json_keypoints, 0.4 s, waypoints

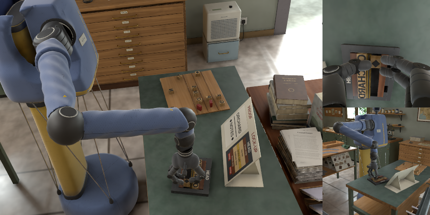R 611 -617 44, 0 0 -100, -98 18 0, 19, tips 0 -22 159, 15 19 160, -15 19 160. Camera 592 -1601 1289, -5 77 -64, 100 0 -7
{"arm": {"points": [611.5, -616.8, 164.3, 630.2, -620.4, 44.2, 592.3, -613.6, 44.3], "thumb": [0.0, -22.1, 158.6], "index": [15.2, 18.9, 160.2], "middle": [-15.2, 19.0, 160.2]}}

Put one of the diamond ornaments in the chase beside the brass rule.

{"arm": {"points": [612.3, -619.2, 158.6, 623.9, -621.6, 38.6, 600.5, -617.4, 38.6], "thumb": [0.0, -19.4, 157.2], "index": [15.2, 15.9, 159.0], "middle": [-15.2, 17.8, 158.8]}}
